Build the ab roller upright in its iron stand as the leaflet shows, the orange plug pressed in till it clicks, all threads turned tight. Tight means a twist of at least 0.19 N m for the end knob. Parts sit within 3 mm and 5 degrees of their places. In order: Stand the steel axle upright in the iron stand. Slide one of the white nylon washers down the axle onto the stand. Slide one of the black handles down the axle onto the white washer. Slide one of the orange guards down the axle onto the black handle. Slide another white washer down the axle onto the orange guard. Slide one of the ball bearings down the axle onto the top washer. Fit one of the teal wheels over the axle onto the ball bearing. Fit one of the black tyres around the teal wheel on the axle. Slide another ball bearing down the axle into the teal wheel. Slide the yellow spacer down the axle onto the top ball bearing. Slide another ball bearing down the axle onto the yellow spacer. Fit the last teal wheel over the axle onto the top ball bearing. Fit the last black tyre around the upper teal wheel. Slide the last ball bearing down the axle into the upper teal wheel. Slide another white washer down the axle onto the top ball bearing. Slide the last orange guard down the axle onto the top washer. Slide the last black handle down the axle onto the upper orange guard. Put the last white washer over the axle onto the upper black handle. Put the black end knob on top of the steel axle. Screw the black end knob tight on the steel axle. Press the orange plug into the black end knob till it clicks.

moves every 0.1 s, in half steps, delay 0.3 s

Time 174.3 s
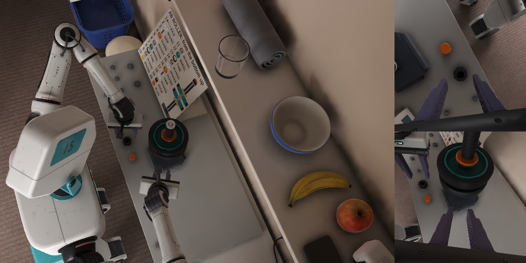C566 R514846352509579561599499487029e524770241 L475881399500600500400500499056e429777445

hold
L500502500
L500510500500502500500
L500522500
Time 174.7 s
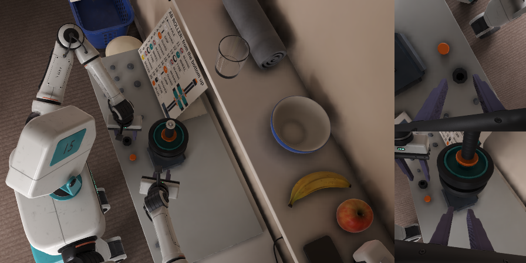C566 R514846352509579561599500487029e524770241 L475882399500600500400500499056e430776445

L502538499500502500500
L501546497
L499538498
L500524500500500500460
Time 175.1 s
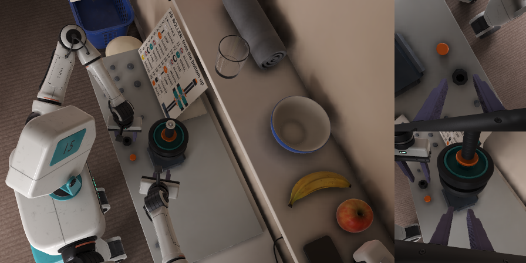C566 R514846352509579561599500487029e524770241 L475887399500600500400500500056e433778445

L501512502499500498460
L500504500500500500460
L500500500500500500460
L500500500500500500490
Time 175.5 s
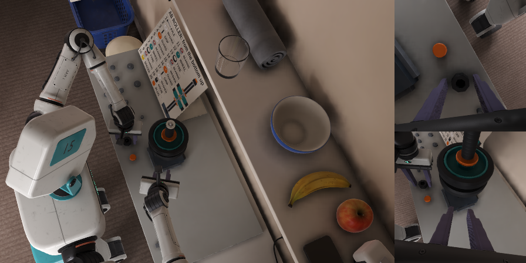C566 R514846352509579561599500487029e524770241 L475893399500600500400500501044e436781445

L500500500500500500490
L500500500500500500490
hold
hold
hold
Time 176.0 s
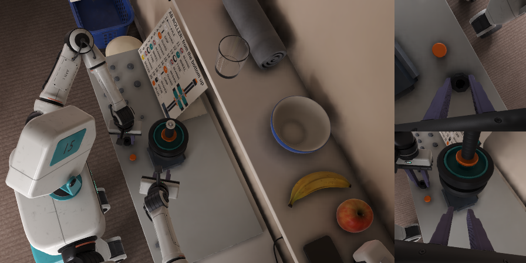C566 R514846352509579561599500487029e524770241 L475893399500600500400500501037e436781445

L500484500
L500464500500496500500
L503442501500478500500
L508428503500454500500
L513424505500428500500e466472498
L517426508500408500500e472474495
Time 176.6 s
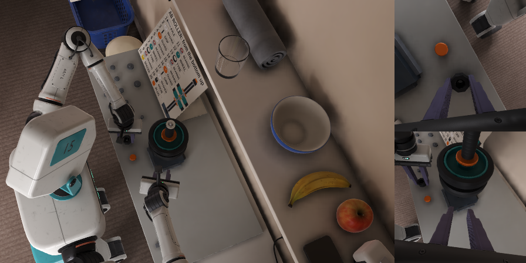C566 R514846352509579561599500487029e524770241 L476886399500600500400500493037e432777445

L517428510501398502500e478468490
L517428510501396502500
L517428508500396500500
L517428508500396500500
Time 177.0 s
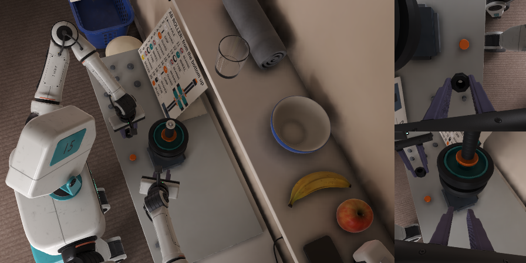C566 R514846352509579561599500487029e524770241 L479867401500600500432500427037e425771443

L517428510500398500500
L517428510500398500500e488462477
L517428508500396500500e489462474
L517428508501396502500e491458469
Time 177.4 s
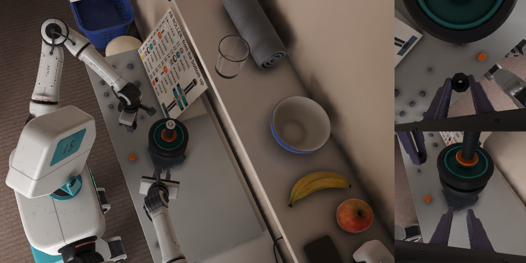C566 R514846352509579561599500487029e524770241 L483853403500600500494500400037e421762439

L517426510501396502500e494472476
L519426509500396500500e497486488
L517428510500396500500e500488491
L517428508501396502500e507490490
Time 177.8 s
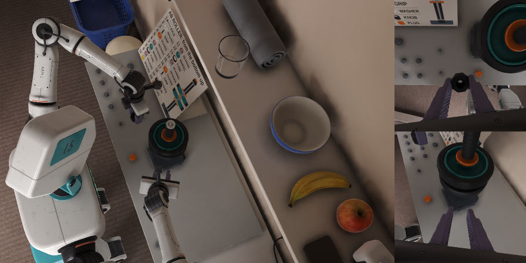C566 R514846352509579561599500487029e524770241 L487835405500600500574500433037e419754433

L517428508501396502500e509492491
L517428508500396500500e511492491
L517428508500398500500e511480480
L517432508501404502500e514482478
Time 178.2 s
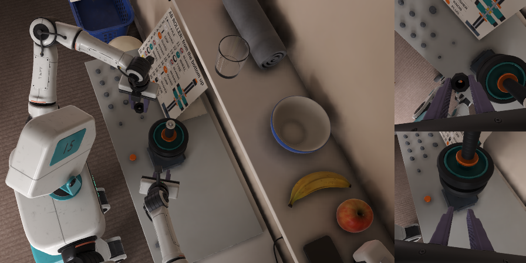C566 R514846352509579561599500487029e524770241 L490820406500600500600500496037e419752431

L514448507503424501500e512486484
L509466505502448499500
L503482503500474500500
hold
